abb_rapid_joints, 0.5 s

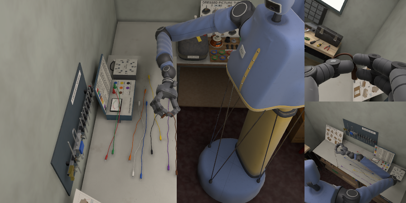R joints 50 36 -60 130 -20 -19 132, 643 184 1311, 34 94 -7, 85 -28 44, 0, tips 0 -14 159, 15 5 160, -15 12 161. Torso joints 867. Base. Camera 898 1048 2503, -14 -62 -77, -97 24 -2
MoveAbsJ [49.6,36.3,-59.6,129.6,-20.4,-19.2,131.9], vmax, fine, tool0;
g_MoveTo 0.5;
Set_thumb [0.0,-14.2,158.9];
Set_index [15.2,5.1,160.2];
Set_middle [-15.2,12.5,160.8];
Set_torso [866.7];
Set_base [0.0,0.0,0.0];

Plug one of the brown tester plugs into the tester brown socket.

MoveAbsJ [49.7,36.0,-59.7,129.5,-20.4,-19.4,131.9], vmax, fine, tool0;
g_MoveTo 0.0;
Set_thumb [0.0,-10.1,156.5];
Set_index [15.2,2.3,158.3];
Set_middle [-15.2,8.7,158.8];
Set_base [0.1,0.0,0.0];
